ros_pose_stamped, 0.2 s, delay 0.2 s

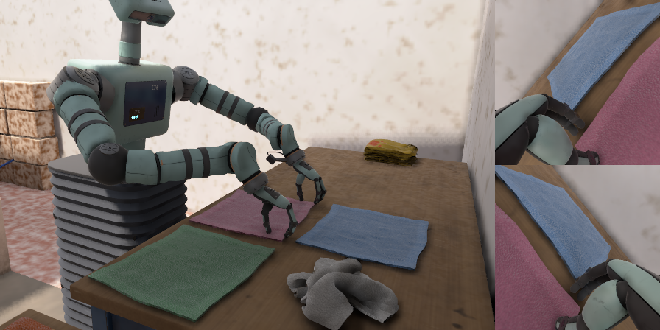R 619 -128 820, 2 0 -100, 99 12 2, 34, tips 13 16 104, 18 63 105, 3 62 106. L 608 130 821, 2 0 -100, -100 6 -2, 34, tips 12 -16 105, 18 -63 106, 3 -63 106. Base. Camera 962 -966 1214, -44 86 -25, 89 46 1
right_pose: {position: {x: 0.6187, y: -0.1277, z: 0.8203}, orientation: {x: 0.664, y: 0.747, z: 0.009, w: 0.007}}
right_gripper: {position: 0.0339}
right_thumb: {thumb_x: 0.0127, thumb_y: 0.0160, thumb_z: 0.1045}
right_index: {index_x: 0.0183, index_y: 0.0626, index_z: 0.1051}
right_middle: {middle_x: 0.0031, middle_y: 0.0624, middle_z: 0.1055}
left_pose: {position: {x: 0.6083, y: 0.1300, z: 0.8209}, orientation: {x: -0.685, y: 0.728, z: -0.009, w: 0.008}}
left_gripper: {position: 0.0336}
left_thumb: {thumb_x: 0.0125, thumb_y: -0.0163, thumb_z: 0.1047}
left_index: {index_x: 0.0178, index_y: -0.0626, index_z: 0.1057}
left_middle: {middle_x: 0.0030, middle_y: -0.0626, middle_z: 0.1059}
base: {forward: 0.0000, left: 0.0000, turn_left: 0.000}

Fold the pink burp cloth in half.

right_pose: {position: {x: 0.6185, y: -0.1270, z: 0.8117}, orientation: {x: 0.664, y: 0.747, z: 0.010, w: 0.008}}
right_gripper: {position: 0.0338}
right_thumb: {thumb_x: 0.0128, thumb_y: 0.0157, thumb_z: 0.1045}
right_index: {index_x: 0.0182, index_y: 0.0627, index_z: 0.1051}
left_pose: {position: {x: 0.6082, y: 0.1297, z: 0.8127}, orientation: {x: -0.685, y: 0.729, z: -0.009, w: 0.008}}
left_gripper: {position: 0.0337}
left_thumb: {thumb_x: 0.0126, thumb_y: -0.0161, thumb_z: 0.1047}
left_index: {index_x: 0.0177, index_y: -0.0621, index_z: 0.1057}
left_middle: {middle_x: 0.0030, middle_y: -0.0622, middle_z: 0.1058}
